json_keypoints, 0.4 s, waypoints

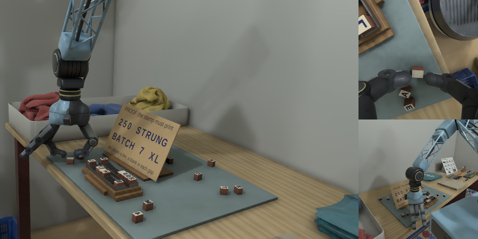R 442 179 33, 1 -1 -100, -96 27 -1, 20, tips 0 -23 158, 30 124 157, 0 20 160, -30 125 157. Base. Camera 288 -922 443, 40 88 -25, 92 -39 8
{"arm": {"points": [441.1, 179.7, 152.7, 460.8, 173.5, 32.9, 422.7, 184.3, 32.6], "thumb": [0.0, -22.9, 157.9], "index": [30.3, 124.5, 157.2], "middle": [0.0, 20.0, 159.8], "ring": [-30.3, 125.0, 156.6]}, "base": [0.0, 0.0, 0.000]}

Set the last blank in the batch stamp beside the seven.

{"arm": {"points": [441.2, 180.9, 148.3, 460.8, 173.7, 28.4, 422.1, 185.0, 28.2], "index": [30.3, 124.7, 157.1], "middle": [0.0, 19.8, 160.6], "ring": [-30.3, 123.7, 157.7]}, "base": [-0.3, 0.0, 0.000]}
